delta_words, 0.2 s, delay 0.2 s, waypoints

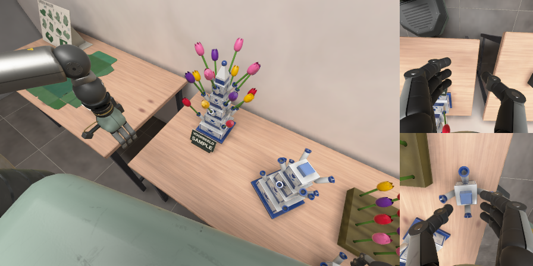R 481 696 -64, 0 100 0, -41 0 -91, 50, tips 0 -34 145, 23 33 147, 0 34 147, -23 33 147. L -296 553 365, 0 100 1, -81 -1 59, 55, tips 0 38 145, 23 -36 147, 0 -36 147, -23 -36 147. Base. Head 19 55. Camera 829, 0 82 57, 100 0 0

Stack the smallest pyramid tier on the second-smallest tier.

R down 3 tipaway 0 open 1t500500500i500500500m500502500r500500500 L away 1 open 1t500500500i500500500m500500500r500500500 B500500500
